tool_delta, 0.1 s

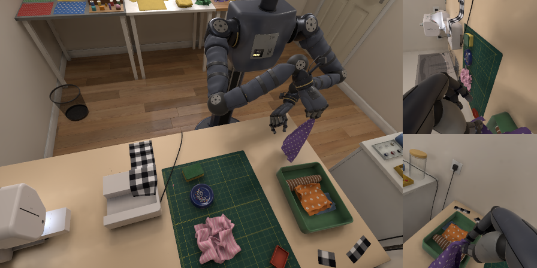R 493 566 522, 32 95 -3, 42 -17 -89, 0, tips 14 39 125, 17 52 126, 6 45 63, -10 43 56, -22 42 51. L 450 762 594, 19 66 -72, 97 -3 23, 22, tips 15 -21 125, 15 -73 126, 6 -43 74, -10 -40 66, -21 -39 59. Base. Camera 1677, 6 81 58, 100 -8 0

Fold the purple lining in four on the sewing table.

R500500500t504528488i504475488m500499501r500500500l500500500 L498500505500500503494t500495499i500505499m500500500l500500500 B500500500
